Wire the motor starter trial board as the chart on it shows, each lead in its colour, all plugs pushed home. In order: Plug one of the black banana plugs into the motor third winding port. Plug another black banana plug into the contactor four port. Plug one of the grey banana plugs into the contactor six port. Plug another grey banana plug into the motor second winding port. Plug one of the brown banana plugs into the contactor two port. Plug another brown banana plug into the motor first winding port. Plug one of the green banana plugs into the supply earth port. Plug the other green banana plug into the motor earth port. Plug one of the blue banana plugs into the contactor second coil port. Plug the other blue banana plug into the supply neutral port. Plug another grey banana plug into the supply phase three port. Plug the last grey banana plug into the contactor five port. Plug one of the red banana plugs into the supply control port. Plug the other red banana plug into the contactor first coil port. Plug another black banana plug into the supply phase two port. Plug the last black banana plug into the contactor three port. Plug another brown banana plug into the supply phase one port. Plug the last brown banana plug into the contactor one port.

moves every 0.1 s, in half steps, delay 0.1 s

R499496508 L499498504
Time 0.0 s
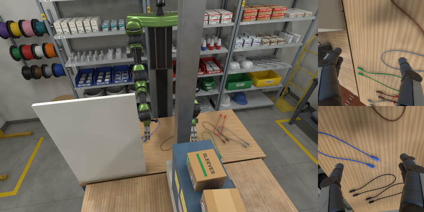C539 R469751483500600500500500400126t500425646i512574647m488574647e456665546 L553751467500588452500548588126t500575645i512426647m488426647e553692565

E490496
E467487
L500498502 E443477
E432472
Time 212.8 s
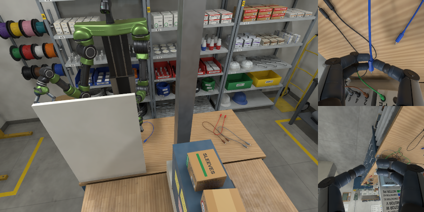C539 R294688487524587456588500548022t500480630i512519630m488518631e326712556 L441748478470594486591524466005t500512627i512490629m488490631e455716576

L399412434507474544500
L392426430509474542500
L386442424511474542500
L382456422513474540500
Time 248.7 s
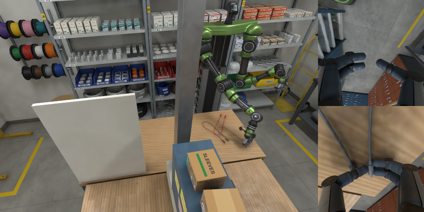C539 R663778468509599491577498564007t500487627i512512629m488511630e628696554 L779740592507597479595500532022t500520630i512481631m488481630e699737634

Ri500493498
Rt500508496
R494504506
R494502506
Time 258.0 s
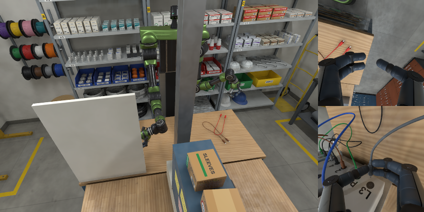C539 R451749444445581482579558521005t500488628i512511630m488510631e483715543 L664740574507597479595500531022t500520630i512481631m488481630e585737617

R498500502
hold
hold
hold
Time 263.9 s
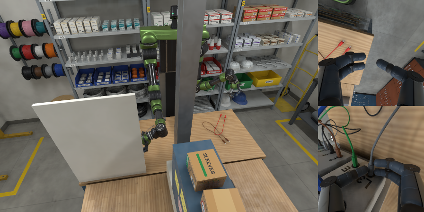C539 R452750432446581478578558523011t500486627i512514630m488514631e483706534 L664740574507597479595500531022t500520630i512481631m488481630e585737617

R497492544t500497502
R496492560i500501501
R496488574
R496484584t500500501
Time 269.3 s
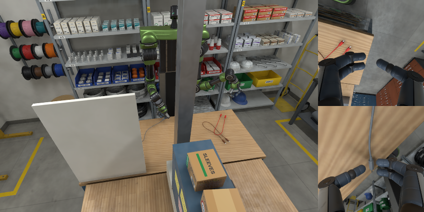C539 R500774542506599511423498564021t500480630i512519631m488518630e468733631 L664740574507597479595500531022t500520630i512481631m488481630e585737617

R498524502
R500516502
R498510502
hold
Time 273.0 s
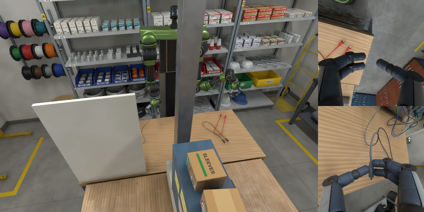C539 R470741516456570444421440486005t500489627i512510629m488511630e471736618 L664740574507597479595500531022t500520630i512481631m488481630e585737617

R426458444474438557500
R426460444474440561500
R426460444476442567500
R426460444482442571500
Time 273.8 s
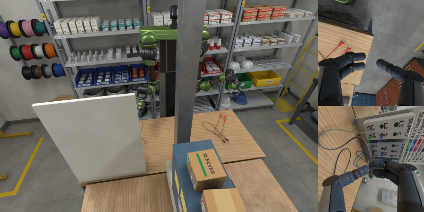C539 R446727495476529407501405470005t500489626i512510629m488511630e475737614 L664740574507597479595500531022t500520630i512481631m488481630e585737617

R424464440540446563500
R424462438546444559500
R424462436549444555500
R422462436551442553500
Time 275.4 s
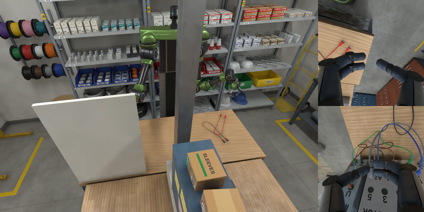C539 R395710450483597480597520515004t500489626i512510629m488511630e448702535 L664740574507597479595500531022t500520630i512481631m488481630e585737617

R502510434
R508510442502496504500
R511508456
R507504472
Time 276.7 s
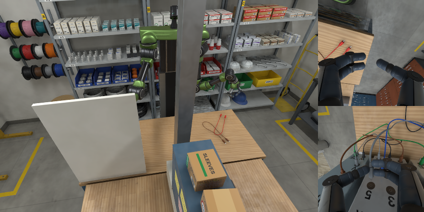C539 R394712434475596490594526523004t500489626i512510629m488511630e449688524 L664740574507597479595500531022t500520630i512481631m488481630e585737617

R505498476
R505498480
R506496482502500500500
R504496484
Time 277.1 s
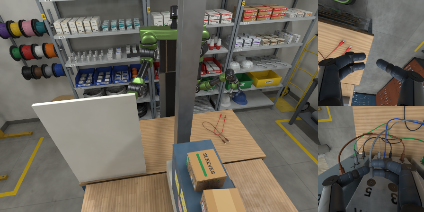C539 R395712430474597496594526521004t500489626i512510629m488511630e449678519 L664740574507597479595500531022t500520630i512481631m488481630e585737617

R504496486500500500500
Rt500507496i500494497m500492496
Rt500506498i500495498m500493497
Rt500507497i500494497
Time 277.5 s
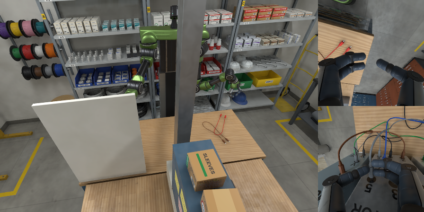C539 R395712428474597496594526521005t500489626i512510629m488511630e449671517 L664740574507597479595500531022t500520630i512481631m488481630e585737617

Rt500508496m500491496
Rt500509495i500492496m500490495
hold
R502500496t500512492i500489494m500487493
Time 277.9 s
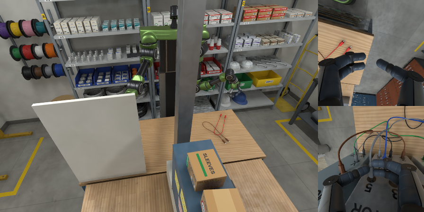C539 R395712428474597496594526521004t500489627i512510630m488511630e449671517 L664740574507597479595500531022t500520630i512481631m488481630e585737617

R504500490t500513491i500489493
R504498484i500489493
R506496482
R506496482
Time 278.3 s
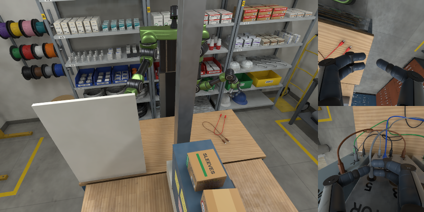C539 R395712426474597496594526521003t500490626i512509630m488511630e449668516 L664740574507597479595500531022t500520630i512481631m488481630e585737617

R508498484e500420484
R506498490e502432486
hold
hold
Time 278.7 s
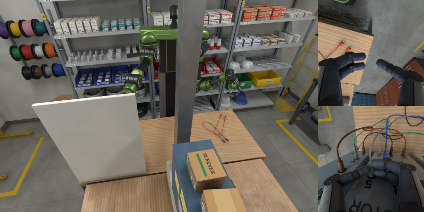C539 R396712425474597496594526521002t500491625i512509630m488511631e449656513 L664740575507597479595500531022t500520630i512481631m488481630e585737617

hold
hold
Rt500511494m500486492e502516502
R504498496t500506497i500494496m500491495
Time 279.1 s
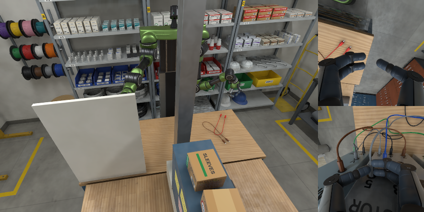C539 R396712425474597496594526521002t500491625i512509630m488511631e449654513 L664740575507597479595500531022t500520630i512481631m488481630e585737617

R504498498t500497501i500502499m500500498
R504498500t500490504i500508501m500506500
R504498500t500489504i500509501m500507500
R504496502t500490504i500510502m500507500
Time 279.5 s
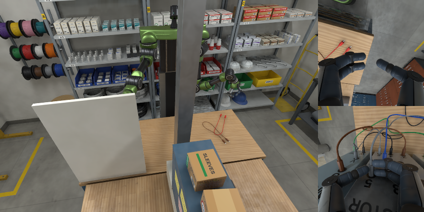C539 R396712425474596496594526521011t500485628i512512629m488514630e449660514 L664740574507597479595500531022t500520630i512481631m488481630e585737617

R504494508t500496501i500509502m500504500
R502494518500502502500t500499500i500503501m500501500
R501492530t500501500i500499500
R497492540t500501500
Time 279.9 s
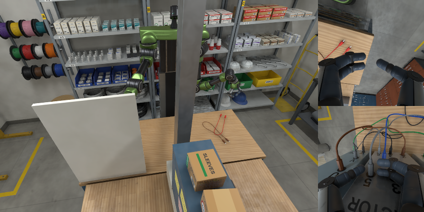C539 R396712425474596496594526521023t500479630i512521631m488519631e449666515 L664740574507597479595500531022t500520630i512481631m488481630e585737617

R493490554
R494488564
R494484578500500498500
R498482588498500496500
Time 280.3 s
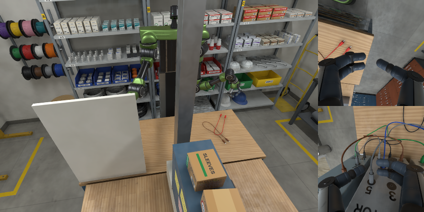C539 R395710432473596496594527521021t500480630i512519631m488519631e450680520 L664740574507597479595500531022t500520630i512481631m488481630e585737617

R510486590488504492500
R526492585476510487500
R548506577461518477500
R568516570447526465500
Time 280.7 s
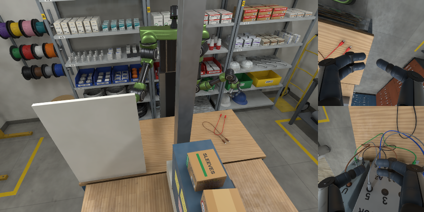C539 R397708446477597490595525517021t500480630i512519631m488519631e450696529 L664740574507597479595500531022t500520630i512481631m488481630e585737617

R586526568437534456500
R598532567431540448500
R608536571430546442500
R614538573432552436500
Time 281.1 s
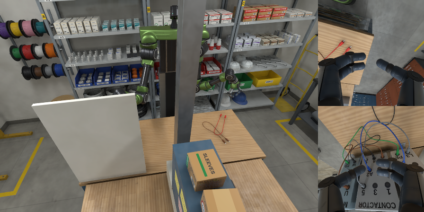C539 R412713458496589455600501492021t500480630i512519631m488519631e453713544 L664740574507597479595500531022t500520630i512481631m488481630e585737617

R618540575436556430500
R620540575440558428500
R620540573448560425500
R620540571454562425500
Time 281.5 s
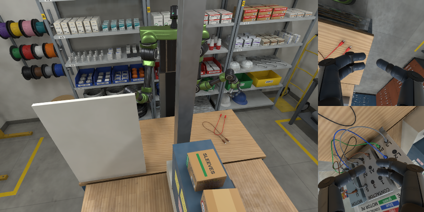C539 R430718468506569427588462471021t500480630i512519631m488519631e461729566 L664740574507597479595500531022t500520630i512481631m488481630e585737617

R616540569462562427500
R614538567470562429500
R610536565478562431500
R608536563484562432500
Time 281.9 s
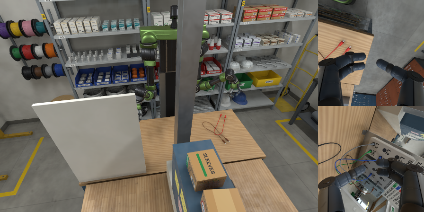C539 R452725480498545411545421459021t500480630i512519631m488519631e470736589 L664740574507597479595500531022t500520630i512481631m488481630e585737617

R606534561488560434500
R606534559490560436500
R604534557492558436500
R604532557494558436500
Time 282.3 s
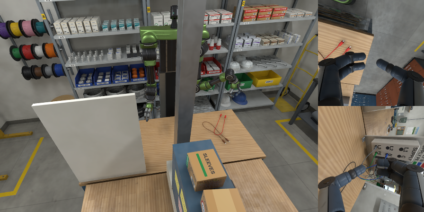C539 R470730490482542411497409458021t500480630i512519631m488519631e473737603 L664740574507597479595500531022t500520630i512481631m488481630e585737617

R604532557496558436500
R606532557502560434500
R608532557508562434500
R610532559514562432500
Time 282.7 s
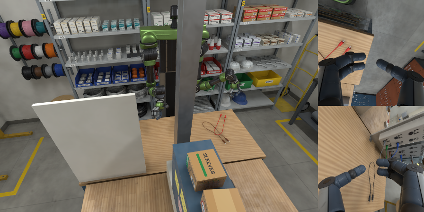C539 R487736499469549419452418469021t500480630i512519631m488519631e471737609 L664740574507597479595500531022t500520630i512481631m488481630e585737617

R614532559520564429500
R616534561528566429500
R620534563536568429500
R622534565544568431500
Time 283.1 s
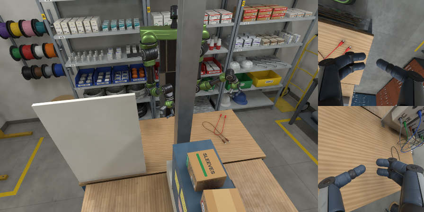C539 R506741510465571439416448487021t500480630i512519631m488519631e472737606 L664740574507597479595500531022t500520630i512481631m488481630e585737617

R622534565552568433500
R622534565560566434500
R618534561564564440500
R610532557565558446500
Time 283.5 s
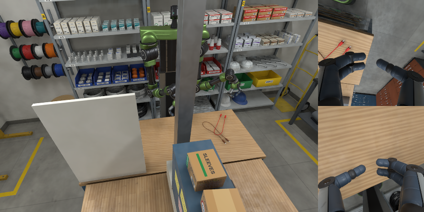C539 R526748521480595476402483514021t500480630i512519631m488519631e477737598 L665740574507597479595500531022t500520630i512481631m488481630e585737617

R589526546555546459500
R563518532543534471500
R536510517526520481500
R516504508
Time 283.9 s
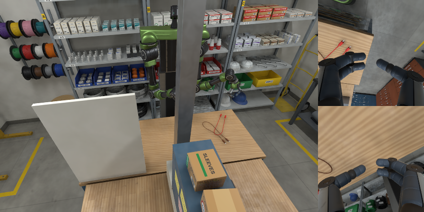C539 R541752529500600508407497536021t500480630i512519631m488519631e480736594 L665740574507597479595500531022t500520630i512481631m488481630e585737617

hold
hold
R498500502
hold
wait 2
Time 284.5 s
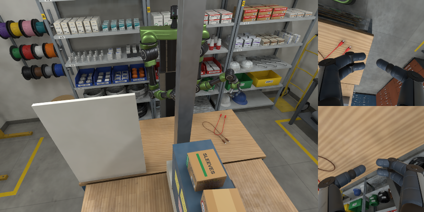C539 R543753530503599511408499538021t500480630i512519631m488519631e480736593 L665740574507597479595500531022t500520630i512481631m488481630e585737617

B500504500
B500512500
B500521500
B500530500
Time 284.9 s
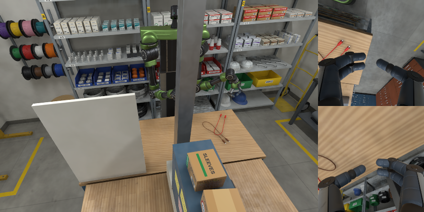C539 R545753530504599511408499538021t500480630i512519631m488519631e482736594 L667740575508597479595499531022t500520630i512481631m488481630e587737618

R508500504500500502500 B500538500
B500544500
B500550500
B500555499
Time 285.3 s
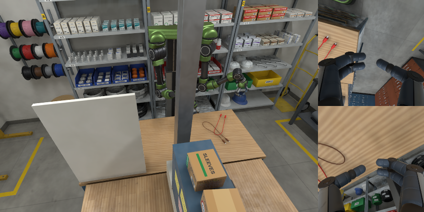C539 R563753533503599511408498538021t500480630i512519631m488519631e497736596 L684740577507597479595500531022t500520630i512481631m488481630e602737620

B500559499
R500498502 B500562500
B500564500
B501565500
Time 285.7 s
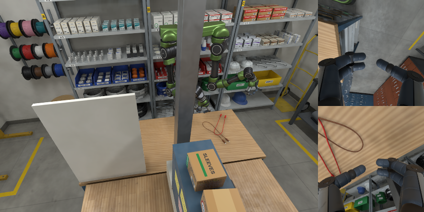C539 R588753536503599511408498538021t500480630i512519631m488519631e522736599 L710740581507597479595500531022t500520630i512481631m488481630e627737623

B501564500
B500562500
B500559499
B500555499
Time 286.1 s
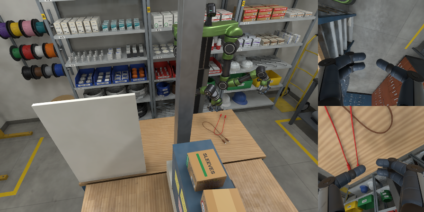C539 R616753540503599511408498538021t500480630i512519631m488519631e550736603 L738741584507597479595500531022t500520630i512481631m488481630e654737627

B500549500
B500543500
B500536500
B500529500
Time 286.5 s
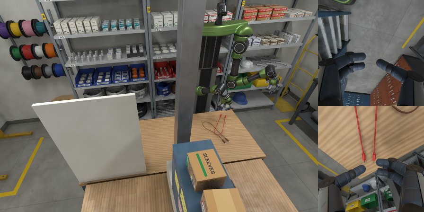C539 R636753543503599511408498539021t500480630i512519631m488519631e571736606 L758741587507597479595500531022t500520630i512481631m488481630e676737630

B500520500
B500511500
hold
hold
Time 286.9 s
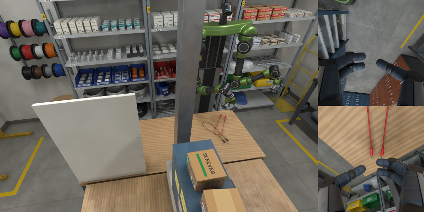C539 R643753544503599511408498539021t500480630i512519631m488519631e580736607 L766741588507597479595500531022t500520630i512481631m488481630e685737631

hold
hold
hold
hold
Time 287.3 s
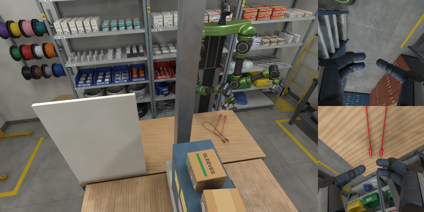C539 R642753544503599511408498539021t500480630i512519631m488519631e580736607 L765740588507597479595500531022t500520630i512481631m488481630e685737631

hold
hold
hold
R496514502
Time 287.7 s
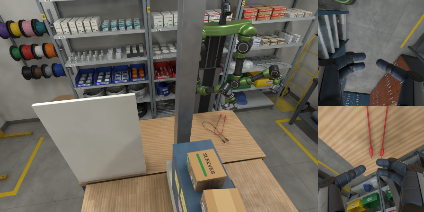C539 R643753544503599511408498539021t500480630i512519631m488519631e581736607 L765740588507597479595500531022t500520630i512481631m488481630e685737631

R496530502500502500500
R496542502
R496542502500502498500
R496530502500502498500
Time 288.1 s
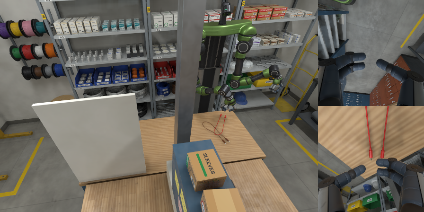C539 R642758544503599512408498539021t500480630i512519631m488519631e579736609 L765740588507597479595500531022t500520630i512481631m488481630e685737631

hold
hold
hold
hold
R500514502
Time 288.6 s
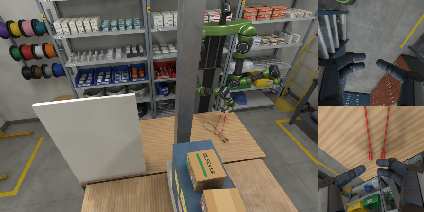C539 R642761544504599512408499540021t500480630i512519631m488519631e578737611 L765740588507597479595500531022t500520630i512481631m488481630e685737631

R502532502500502500500
R504554500
R504566500500504500500
R502566500
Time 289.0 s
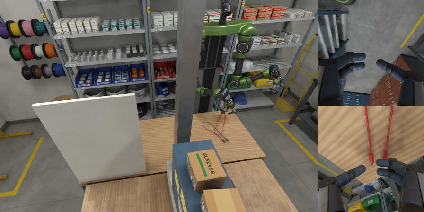C539 R643767544503599512409498541021t500480630i512519631m488519631e578737612 L765740588507597479595500531022t500520630i512481631m488481630e685737631

R500558502500502500500
R500546502
R498534502
R498524502
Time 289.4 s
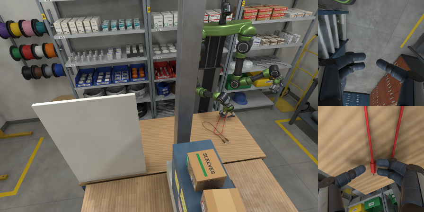C539 R643776544503599512409498542021t500480630i512519631m488519631e576737613 L765740588507597479595500531022t500520630i512481631m488481630e685737631

R498516502
hold
hold
hold
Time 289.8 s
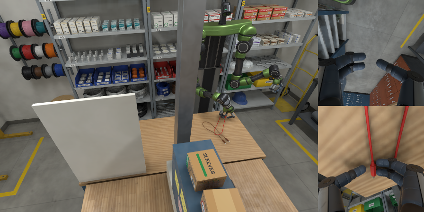C539 R644778544503599512409498542020t500481629i512519631m488517630e576737614 L765740588507597479595500531022t500520630i512481631m488481630e685737631

hold
R496510502t500504501i500495500m500496501
R496512502
Ri500495500m500496501
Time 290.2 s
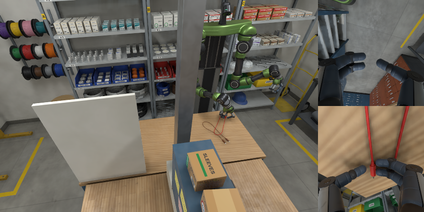C539 R644778543504599512409498542016t500483628i512517630m488516630e576737614 L765740588507597479595500531022t500520630i512481631m488481630e685737631

Rt500503501i500496500m500495500
Rt500503502i500496501m500495500
Ri500496501m500495500
Rt500498502i500499501m500501500
